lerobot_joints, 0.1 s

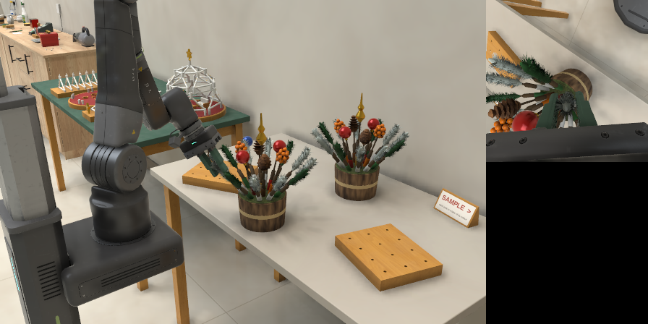R joints -26 17 140 -70 33 -123, 356 -7 195, 36 -39 -85, -44 74 -52, 25. Torso joints 467. Base. Camera -312 -1103 756, 52 76 -39, 82 -57 -3
{"j1.pos": -25.9, "j2.pos": 17.2, "j3.pos": 140.1, "j4.pos": -69.5, "j5.pos": 32.5, "j6.pos": -123.2, "grip.pos": 23, "t1.pos": 466.6, "forward.pos": 0.0, "left.pos": 0.0, "turn_left.pos": 0.0}

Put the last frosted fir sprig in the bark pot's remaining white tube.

{"j1.pos": -25.1, "j2.pos": 17.9, "j3.pos": 139.9, "j4.pos": -70.8, "j5.pos": 32.1, "j6.pos": -122.5, "grip.pos": 21, "t1.pos": 466.6, "forward.pos": -0.1, "left.pos": 0.1, "turn_left.pos": 0.0}
